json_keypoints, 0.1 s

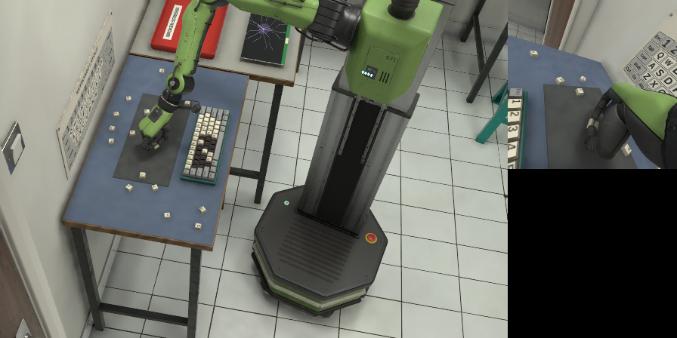R 330 -549 31, 3 1 -100, 91 -42 2, 5, tips 18 32 106, 18 60 108, 7 44 63, -11 43 55. Base. Camera 1380 78 1517, -59 -17 -79, -40 91 10
{"arm": {"points": [326.9, -550.1, 150.9, 319.0, -543.3, 30.7, 341.6, -553.7, 31.3], "thumb": [17.8, 32.4, 106.3], "index": [18.3, 60.1, 108.2], "middle": [6.6, 44.4, 62.8], "ring": [-10.8, 42.9, 55.4]}, "base": [0.0, 0.0, 0.000]}

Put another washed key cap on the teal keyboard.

{"arm": {"points": [327.6, -516.4, 159.5, 327.0, -514.8, 39.1, 343.6, -525.9, 40.5], "thumb": [17.6, 36.4, 104.1], "index": [19.2, 54.6, 105.7], "middle": [6.6, 44.5, 62.8], "ring": [-10.8, 43.0, 55.4]}}
